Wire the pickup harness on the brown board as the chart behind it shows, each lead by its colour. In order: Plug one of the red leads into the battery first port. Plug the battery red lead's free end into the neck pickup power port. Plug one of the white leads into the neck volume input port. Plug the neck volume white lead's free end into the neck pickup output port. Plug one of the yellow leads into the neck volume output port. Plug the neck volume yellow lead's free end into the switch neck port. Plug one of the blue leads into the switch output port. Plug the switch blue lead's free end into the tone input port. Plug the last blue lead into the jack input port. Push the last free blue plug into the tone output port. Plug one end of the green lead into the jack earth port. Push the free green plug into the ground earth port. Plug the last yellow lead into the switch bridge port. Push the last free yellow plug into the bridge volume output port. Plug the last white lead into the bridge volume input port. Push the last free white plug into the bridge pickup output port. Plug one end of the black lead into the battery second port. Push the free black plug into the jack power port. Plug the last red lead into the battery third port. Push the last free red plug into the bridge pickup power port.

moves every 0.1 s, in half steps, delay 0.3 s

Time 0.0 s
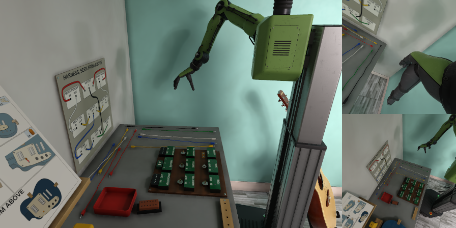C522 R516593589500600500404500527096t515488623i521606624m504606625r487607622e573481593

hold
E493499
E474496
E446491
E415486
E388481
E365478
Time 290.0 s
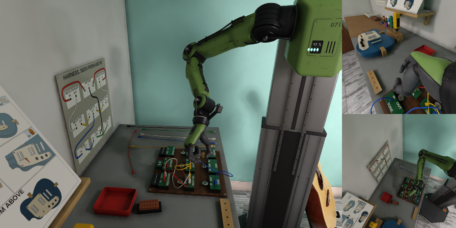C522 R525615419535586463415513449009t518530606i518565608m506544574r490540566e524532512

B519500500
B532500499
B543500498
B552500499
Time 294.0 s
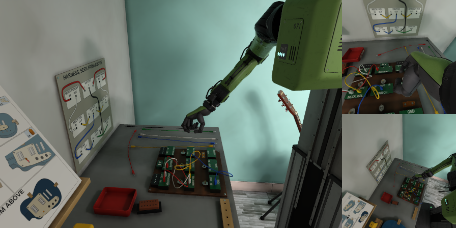C522 R521615475484586451414513550009t518530606i518565608m506544574r490540566e602532521

hold
hold
hold
R495512519506510499500
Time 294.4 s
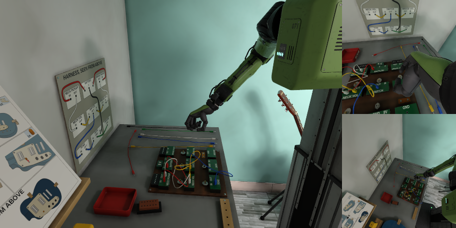C522 R523615477483586452416513552009t518530606i518565608m506544574r490540566e606532521

R487524540514520498500
R485532554519526495500
R486536558519530493500
R486536558518530491500
R486536556518530489500
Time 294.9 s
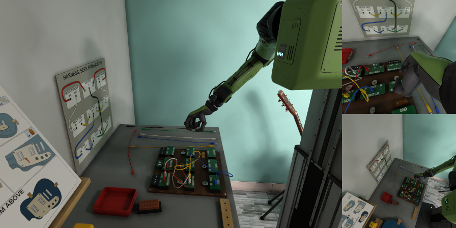C522 R522618482480588457420511559009t518530606i518565608m506544574r490540566e607536518

R489536555518530487500
R491534553517532485500
R493532552515532482500
R496530548513530482500
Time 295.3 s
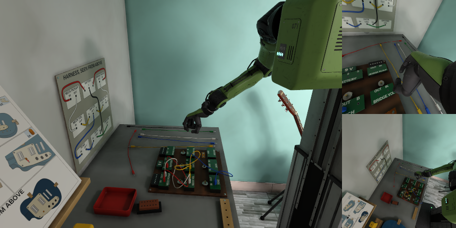C522 R519626495479594475436506577009t518530606i518565608m506544574r490540566e608547511

R498528544512528480500
R499526540510528479500
R502522537508528477500
R504520533508528475500
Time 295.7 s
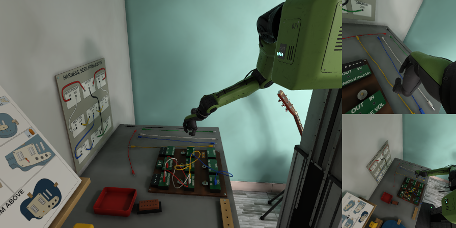C522 R518634507487599489456504590009t518530606i518565608m506544574r490540566e603558503

R505518529506526475500
R507514528504526474500
R510512524504526474500
R510510522502526474500
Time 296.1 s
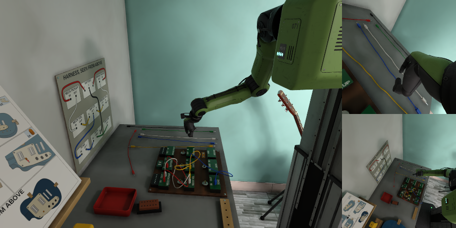C522 R519640515503600497478504597009t518530606i518565608m506544574r490540566e594566497

R511506518500526474500
R514502515500526474500
R514500511498524473500
R517498509497524473500
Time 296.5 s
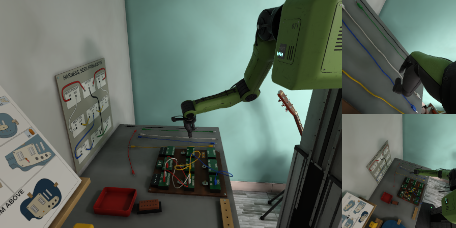C522 R522643520522597496498504600009t518530606i518565608m506544574r490540566e582570492

R517494505497524473500
R518492503497524473500
R520488499495524473500
R521486497495524473500
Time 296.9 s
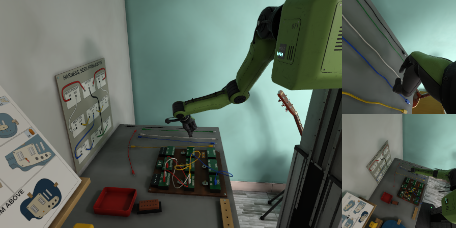C522 R526643522540591489518504598009t518530606i518565608m506544574r490540566e570570489

R521482495492526474500
R522480492492526474500
R524476490492524474500
R526474488490524474500
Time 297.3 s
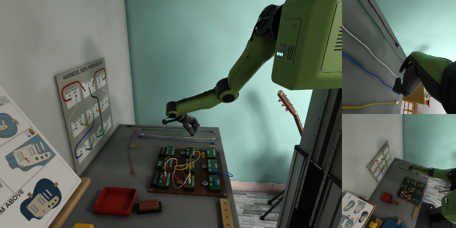C522 R530641522555580476537502593009t518530606i518565608m506544574r490540566e557568487

R525472486490524476500
R523470484490522478500
R521472485491520482500
R518478487493516485500
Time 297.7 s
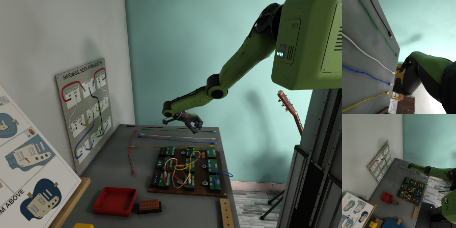C522 R537635518563564457557499582009t518530606i518565608m506544574r490540566e543561486

R512486492
hold
hold
hold
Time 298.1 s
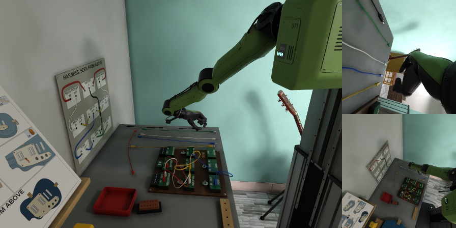C522 R540629515564554445567496574009t518530606i518565608m506544574r490540566e537556487

hold
R500508500e498506500
R500522500e498520500
R500528498e498526500
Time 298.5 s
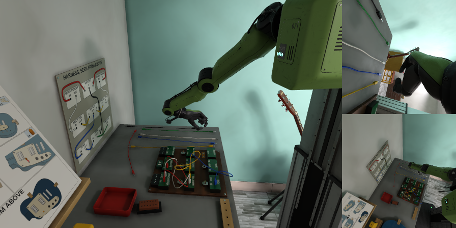C522 R541628515564553445567496574009t518530606i518565608m506544574r490540566e538556487

R498520500e498520500
hold
hold
hold
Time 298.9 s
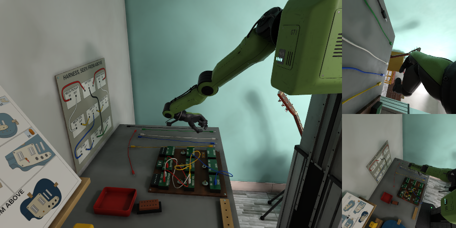C522 R541633515564553445567496574009t518530606i518565608m506544574r490540566e537560487

hold
hold
R515518493502498498500
R531534485505494497500
R538542482507492495500
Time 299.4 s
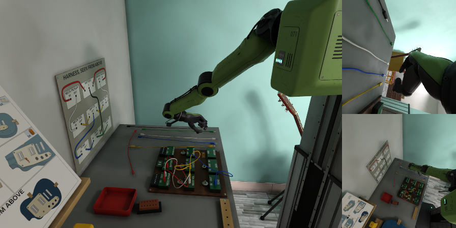C522 R541633515564553445567496574009t518530606i518565608m506544574r490540566e537561487

R540542482507492497500
R540540482507494497500
R533536485506494499500
R517532493505496505500
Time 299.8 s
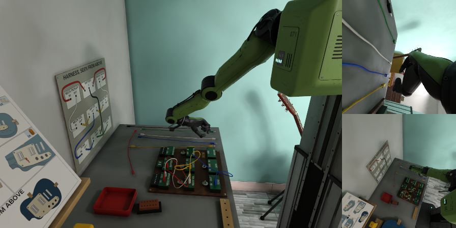C522 R546639513567553449564492576009t518530606i518565608m506544574r490540566e542566485

R505528497505500507500
R498520498505500507500
R500518498503498505500t502499501
R502514498502498502500t504497502
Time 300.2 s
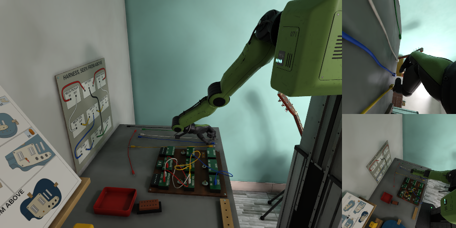C522 R553648510569556454561489579009t518530606i518565608m506544574r490540566e548571482

Rt507496503
R507508495t508496503
Rt510496503
Rt511496503
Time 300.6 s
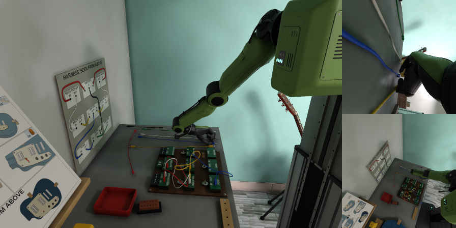C522 R552650510566560455561490578007t511532604i518565608m506544574r490540566e546570481

Rt509497503
R507500495t505501503i500496501
R507502497t502503502i500495500
Rt501503501i501495500
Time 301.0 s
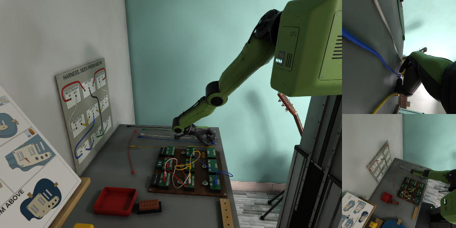C522 R552651510566560455562490578009t515530605i518565607m506544574r490540566e546570481

Ri501495500
Rt502502501i500495500
Rt502502501i500495500
Rt502499501i500499500
